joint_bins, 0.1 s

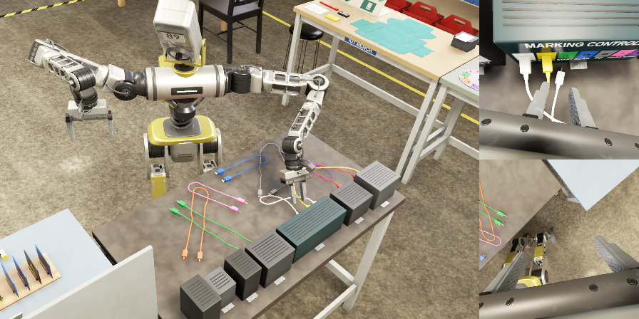R joints -2 119 25 114 125 -97 33, 321 -338 338, 0 0 -100, 0 -100 0, 110. L joints 95 77 -116 116 53 -55 66, 455 376 70, 48 11 -87, 22 -97 0, 33. Torso joints 448. Base. Camera 1575 -191 1289, -73 21 -65, 21 97 8

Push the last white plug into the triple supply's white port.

128 128 128 128 128 128 128 255 126 127 128 126 127 130 128 76 128 128 128 128
